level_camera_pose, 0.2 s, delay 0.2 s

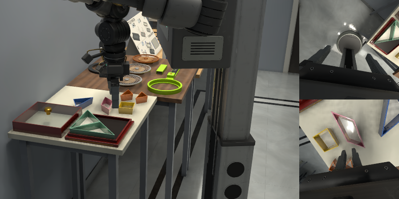R -142 754 1858, 10 99 -4, -93 10 34, 18. L -97 537 1282, 0 100 0, -10 0 99, 110. Camera 821, 1 39 92, 100 -2 0
R465688714510599496407510534018 L476634570500600500490500599110

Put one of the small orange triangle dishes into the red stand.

R475691734510599496407510536018
